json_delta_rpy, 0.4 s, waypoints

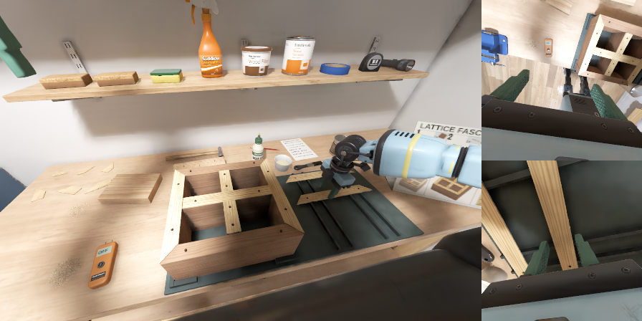R 446 -437 58, 1 1 -100, -100 0 -1, 47. L 391 269 524, 0 0 -100, 0 -100 0, 110. Base. Head -12 40. Camera 109 -17 563, 75 -15 -64, -20 -98 0

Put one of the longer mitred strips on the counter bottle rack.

{"right": {"position": {"x": 0.0, "y": 0.3, "z": -18.8}, "rotation": {"roll": 0.0, "pitch": 0.0, "yaw": 0.4}}, "left": {"position": {"x": 0.1, "y": -0.1, "z": -0.1}}, "base": {"forward": -0.1, "left": -0.2, "turn_left": 0.0}}
